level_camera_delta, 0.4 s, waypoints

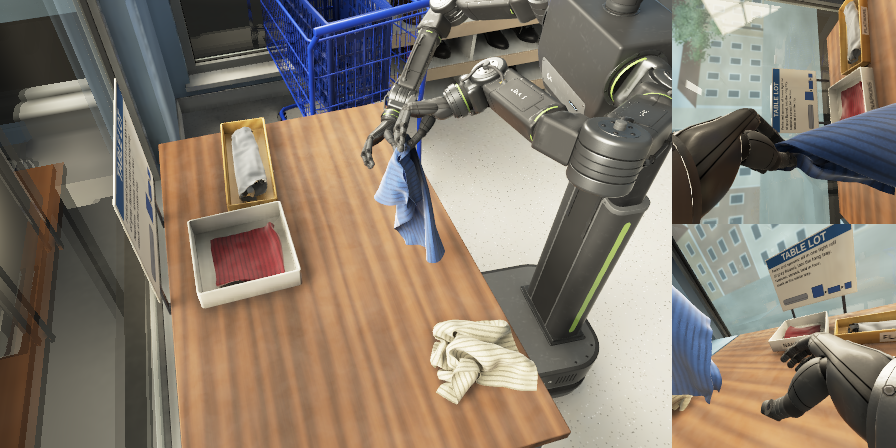R 95 955 1093, 18 47 -86, -97 -7 -24, 56, tips 13 5 104, 18 74 105, 3 73 105, -11 74 102, -23 73 92. L 108 692 833, -46 70 -55, 86 21 -46, 0, tips 12 -32 106, 14 -43 105, 3 -40 106, -11 -39 102, -24 -40 92. Base. Camera 1906, -2 74 68, 100 3 0

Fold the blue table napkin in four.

R496502500501500500499t500500500i500500500m500500500l499502499 L496502500500500500501t503476490i502513494m501506497r500500500l500499500 B488501499
